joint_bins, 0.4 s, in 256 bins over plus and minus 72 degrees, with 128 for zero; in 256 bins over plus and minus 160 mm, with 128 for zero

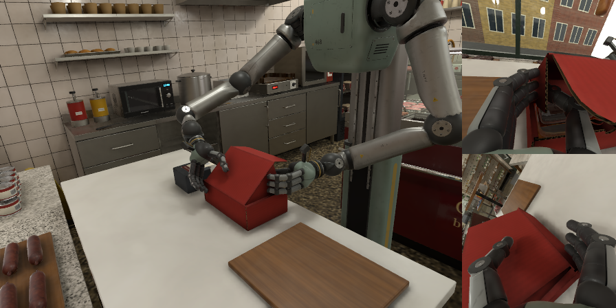R joints 47 15 -42 40 -71 11 133, 609 -3 968, 2 86 -50, 71 -36 -60, 89, tips 0 -54 145, 23 53 147, 0 53 147, -23 53 147. L joints -2 29 -68 94 70 1 118, 481 151 980, 100 0 0, 0 -100 6, 0, tips 0 10 143, 23 -7 147, 0 -7 147, -23 -6 147. Torso joints 924. Base. Camera 885 822 1354, -37 -87 -33, -91 41 -8

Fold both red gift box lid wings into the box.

127 128 128 128 128 128 128 182 128 128 128 128 128 128 128 128 128 128 128 128 128 128 128 128 128 128 128 0 128 133 131 128 126 129 128 125 129 128 124 131 128 128 128 128
